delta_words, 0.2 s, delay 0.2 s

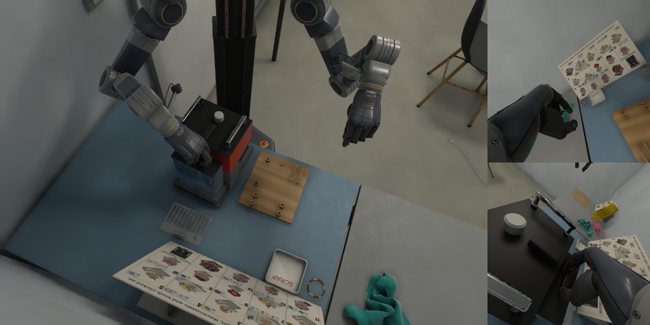R -115 841 478, 0 100 -1, 92 0 -40, 33, tips 15 23 124, 24 66 125, 5 76 126, -10 43 56, -22 42 51. L 305 723 473, -8 96 -25, 26 26 93, 6, tips 15 -32 124, 16 -62 126, 7 -44 74, -10 -40 66, -21 -39 59. Base. Camera 1068, 3 88 48, 100 -4 0

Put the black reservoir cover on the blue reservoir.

R down 3 close 25t500514497i499498500m501488497r500500500l500500500 L close 1t500500500i500500500m500500500r500500500l500500500 B500500500
